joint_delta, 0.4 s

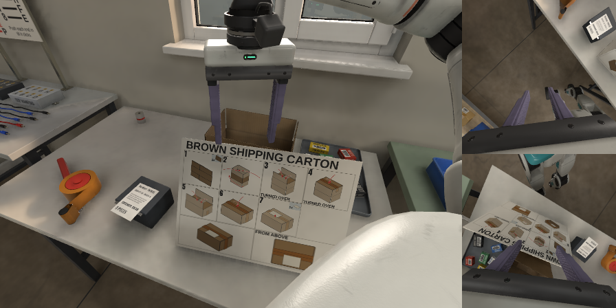R joints 128 59 -105 109 115 -101 86, 390 -282 337, -1 0 -100, 58 82 -1, 91. L joints 109 59 -81 110 109 -110 -124, 390 278 337, 0 0 -100, 2 -100 0, 49. Torso joints 380. Base. Head -38 40. Camera 137 -52 579, 60 -47 -65, -61 -79 0

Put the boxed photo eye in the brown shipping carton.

R500498500499500499501500 L500501500501499501500500 B517499412
